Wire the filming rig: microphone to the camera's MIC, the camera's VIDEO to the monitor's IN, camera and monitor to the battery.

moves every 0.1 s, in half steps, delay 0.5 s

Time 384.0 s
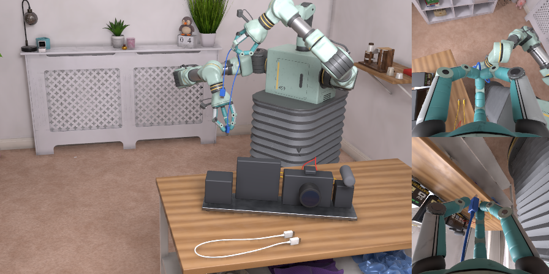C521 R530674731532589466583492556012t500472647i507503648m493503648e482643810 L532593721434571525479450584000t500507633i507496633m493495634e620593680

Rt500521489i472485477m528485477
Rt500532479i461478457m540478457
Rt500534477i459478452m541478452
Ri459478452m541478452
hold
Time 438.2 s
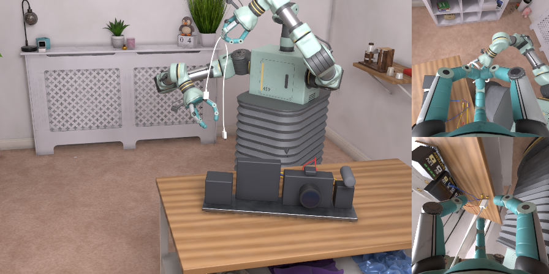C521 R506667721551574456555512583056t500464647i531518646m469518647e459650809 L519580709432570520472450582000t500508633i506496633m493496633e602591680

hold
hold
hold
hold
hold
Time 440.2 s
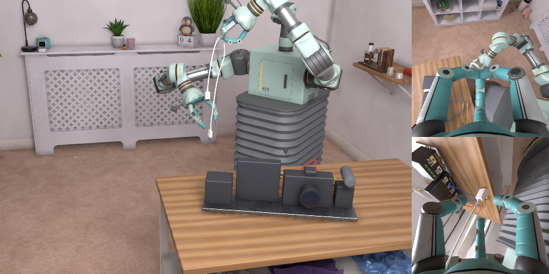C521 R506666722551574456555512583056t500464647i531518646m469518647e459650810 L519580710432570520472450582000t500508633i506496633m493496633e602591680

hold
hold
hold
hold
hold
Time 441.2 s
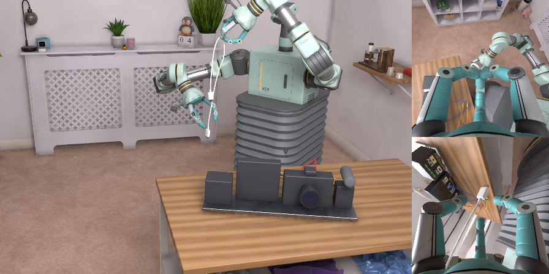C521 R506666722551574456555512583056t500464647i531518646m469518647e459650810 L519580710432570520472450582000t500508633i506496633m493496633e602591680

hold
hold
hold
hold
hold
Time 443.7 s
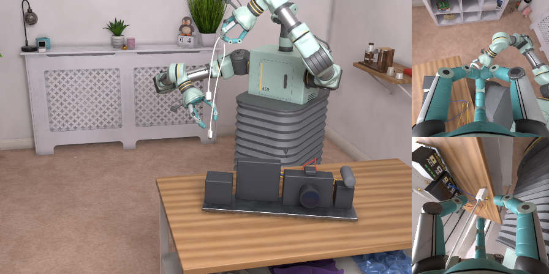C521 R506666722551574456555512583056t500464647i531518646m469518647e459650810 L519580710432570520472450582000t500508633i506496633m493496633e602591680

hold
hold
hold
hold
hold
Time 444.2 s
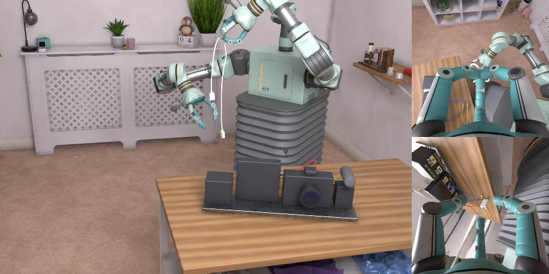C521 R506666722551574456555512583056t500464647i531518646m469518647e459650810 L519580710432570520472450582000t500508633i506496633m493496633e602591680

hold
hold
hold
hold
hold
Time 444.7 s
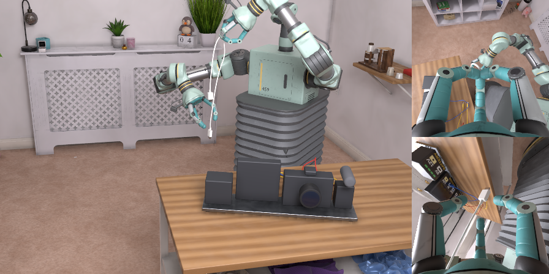C521 R506666722551574456555512583056t500464647i531518646m469518647e459650810 L519580710432570520472450582000t500508633i506496633m493496633e602591680

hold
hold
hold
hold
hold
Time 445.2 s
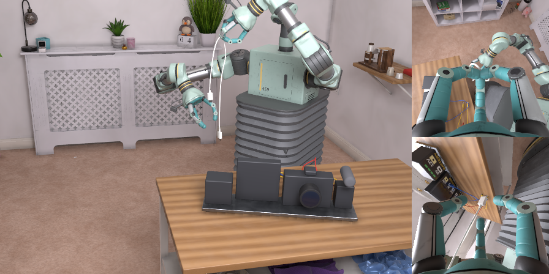C521 R506666722551574456555512583056t500464647i531518646m469518647e459650810 L519580710432570520472450582000t500508633i506496633m493496633e602591680

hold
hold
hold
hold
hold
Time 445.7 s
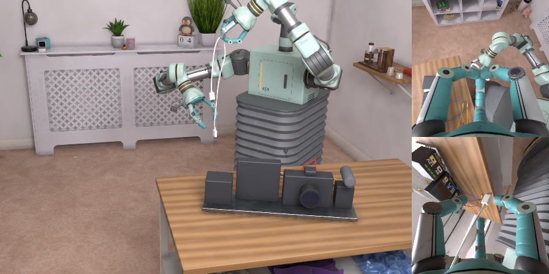C521 R506666722551574456555512583056t500464647i531518646m469518647e459650810 L519580710432570520472450582000t500508633i506496633m493496633e602591680

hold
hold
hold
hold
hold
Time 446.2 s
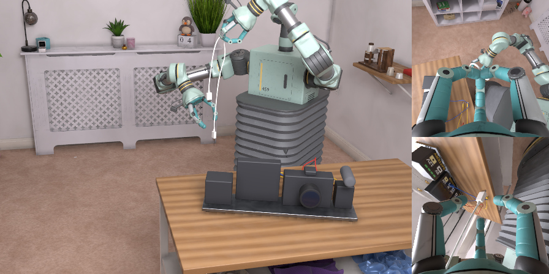C521 R506666722551574456555512583056t500464647i531518646m469518647e459650810 L519580710432570520472450582000t500508633i506496633m493496633e602591680

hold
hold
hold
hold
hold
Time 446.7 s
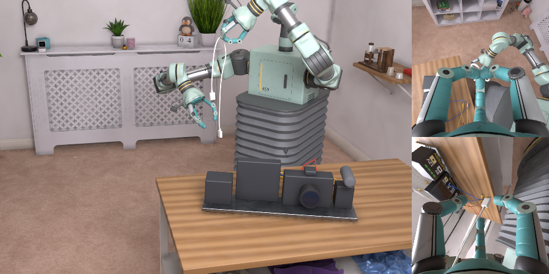C521 R506666722551574456555512583056t500464647i531518646m469518647e459650810 L519580710432570520472450582000t500508633i506496633m493496633e602591680

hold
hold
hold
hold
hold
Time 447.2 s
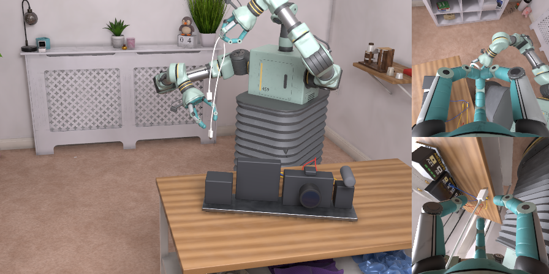C521 R506666722551574456555512583056t500464647i531518646m469518647e459650810 L519580710432570520472450582000t500508633i506496633m493496633e602591680

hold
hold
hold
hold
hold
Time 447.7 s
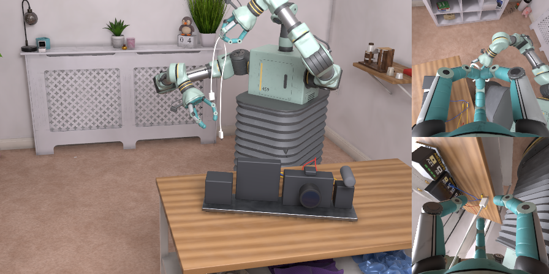C521 R506666722551574456555512583056t500464647i531518646m469518647e459650810 L519580710432570520472450582000t500508633i506496633m493496633e602591680

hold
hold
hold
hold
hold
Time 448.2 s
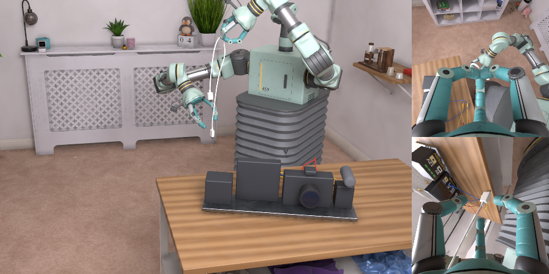C521 R506666722551574456555512583056t500464647i531518646m469518647e459650810 L519580710432570520472450582000t500508633i506496633m493496633e602591680

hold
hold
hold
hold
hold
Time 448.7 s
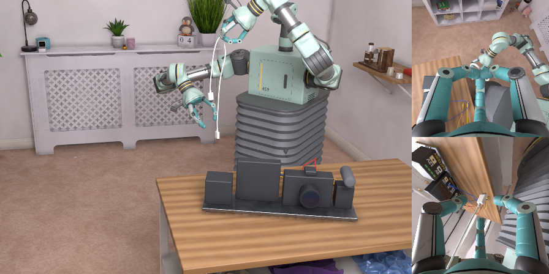C521 R506666722551574456555512583056t500464647i531518646m469518647e459650810 L519580710432570520472450582000t500508633i506496633m493496633e602591680

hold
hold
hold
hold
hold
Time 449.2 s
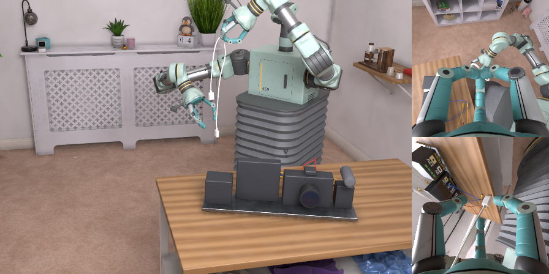C521 R506666722551574456555512583056t500464647i531518646m469518647e459650810 L519580710432570520472450582000t500508633i506496633m493496633e602591680

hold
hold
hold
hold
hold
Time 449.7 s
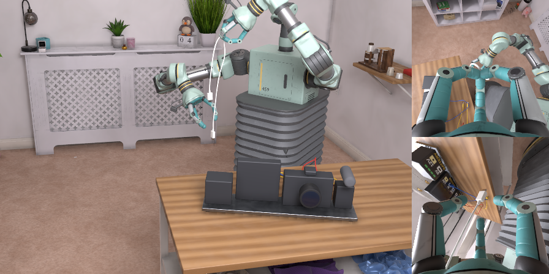C521 R506666722551574456555512583056t500464647i531518646m469518647e459650810 L519580710432570520472450582000t500508633i506496633m493496633e602591680

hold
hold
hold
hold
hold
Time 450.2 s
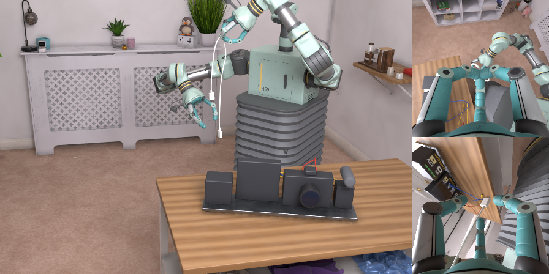C521 R506666722551574456555512583056t500464647i531518646m469518647e459650810 L519580710432570520472450582000t500508633i506496633m493496633e602591680

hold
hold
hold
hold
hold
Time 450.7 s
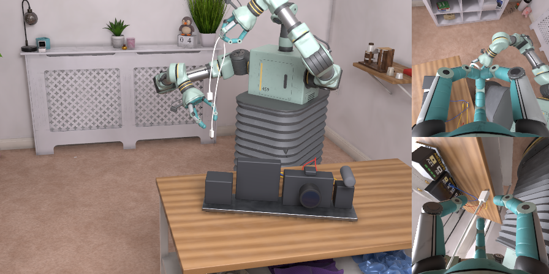C521 R506666722551574456555512583056t500464647i531518646m469518647e459650810 L519580710432570520472450582000t500508633i506496633m493496633e602591680

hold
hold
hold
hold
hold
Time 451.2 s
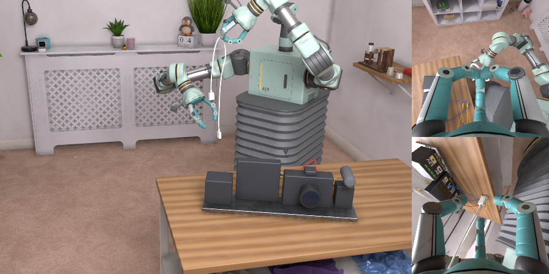C521 R506666722551574456555512583056t500464647i531518646m469518647e459650810 L519580710432570520472450582000t500508633i506496633m493496633e602591680

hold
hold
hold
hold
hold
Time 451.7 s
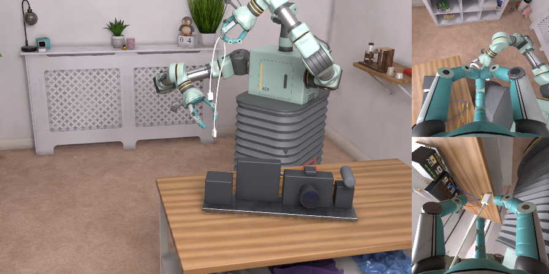C521 R506666722551574456555512583056t500464647i531518646m469518647e459650810 L519580710432570520472450582000t500508633i506496633m493496633e602591680

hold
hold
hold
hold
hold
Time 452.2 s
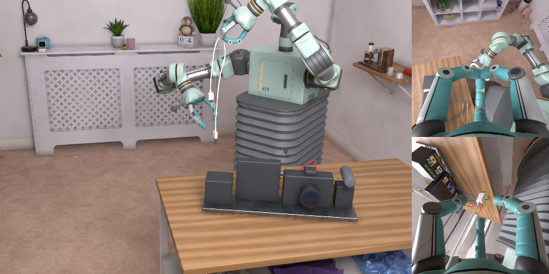C521 R506666722551574456555512583056t500464647i531518646m469518647e459650810 L519580710432570520472450582000t500508633i506496633m493496633e602591680

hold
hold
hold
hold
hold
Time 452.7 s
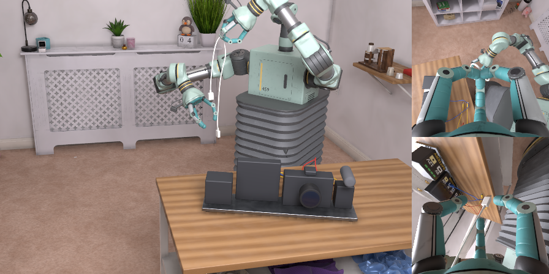C521 R506666722551574456555512583056t500464647i531518646m469518647e459650810 L519580710432570520472450582000t500508633i506496633m493496633e602591680

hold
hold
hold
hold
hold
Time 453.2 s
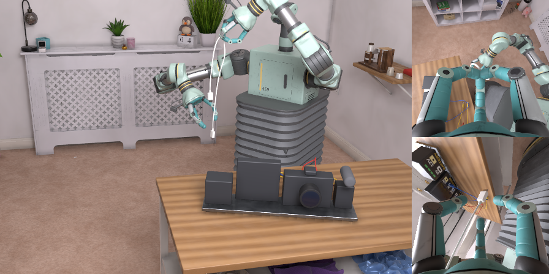C521 R506666722551574456555512583056t500464647i531518646m469518647e459650810 L519580710432570520472450582000t500508633i506496633m493496633e602591680

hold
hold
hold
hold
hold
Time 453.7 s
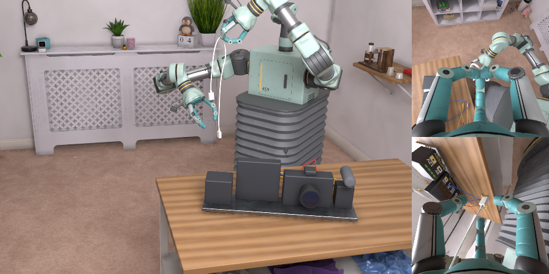C521 R506666722551574456555512583056t500464647i531518646m469518647e459650810 L519580710432570520472450582000t500508633i506496633m493496633e602591680

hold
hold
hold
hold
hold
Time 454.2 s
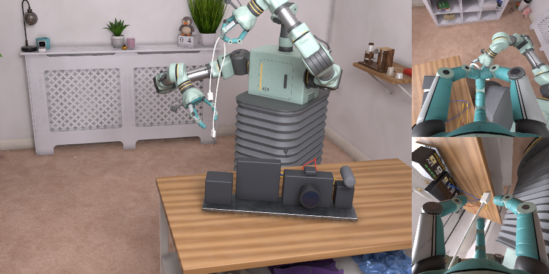C521 R506666722551574456555512583056t500464647i531518646m469518647e459650810 L519580710432570520472450582000t500508633i506496633m493496633e602591680

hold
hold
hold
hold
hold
